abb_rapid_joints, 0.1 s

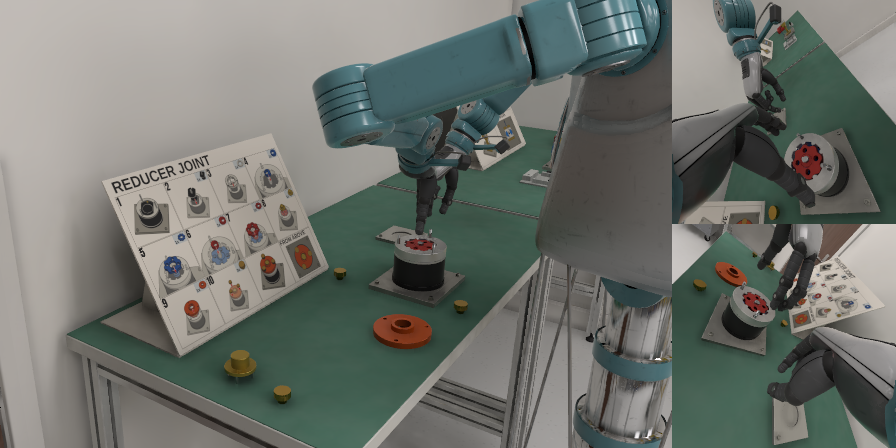R joints 92 14 -145 71 7 19 84, 491 -80 104, 0 0 -100, 25 97 0, 10, tips 16 29 124, 15 65 126, 7 43 74. L joints 67 39 -97 108 46 -42 29, 408 66 142, 0 0 -100, -59 81 0, 96, tips 15 10 123, 24 -102 125, 7 -102 125. Torso joints 469. Base. Camera -364 1022 589, 68 -64 -36, -68 -73 3
T_ROB_R: MoveAbsJ [92.3,13.9,-145.4,71.1,7.4,18.9,84.0], vmax, fine, tool0;
T_ROB_R: g_MoveTo 10.4;
T_ROB_R: Set_thumb [15.5,28.6,124.2];
T_ROB_R: Set_index [15.4,64.7,125.6];
T_ROB_R: Set_middle [6.6,43.3,74.3];
T_ROB_L: MoveAbsJ [66.6,39.0,-96.6,108.1,45.8,-41.5,29.2], vmax, fine, tool0;
T_ROB_L: g_MoveTo 96.0;
T_ROB_L: Set_thumb [15.0,9.9,123.3];
T_ROB_L: Set_index [23.9,-101.7,125.2];
T_ROB_L: Set_middle [6.5,-102.2,125.1];
Set_torso [468.8];
Set_base [0.0,0.0,0.0];

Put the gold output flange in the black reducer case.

T_ROB_R: MoveAbsJ [92.3,13.8,-145.5,71.1,7.4,18.8,84.0], vmax, fine, tool0;
T_ROB_R: g_MoveTo 10.6;
T_ROB_R: Set_thumb [15.6,28.0,124.2];
T_ROB_R: Set_index [15.3,65.4,124.7];
T_ROB_R: Set_middle [6.6,43.4,74.5];
T_ROB_L: MoveAbsJ [68.0,43.8,-97.1,110.5,49.0,-39.9,25.5], vmax, fine, tool0;
T_ROB_L: g_MoveTo 74.2;
T_ROB_L: Set_thumb [15.0,-2.3,124.3];
T_ROB_L: Set_index [24.0,-89.7,125.1];
T_ROB_L: Set_middle [6.5,-89.6,125.1];
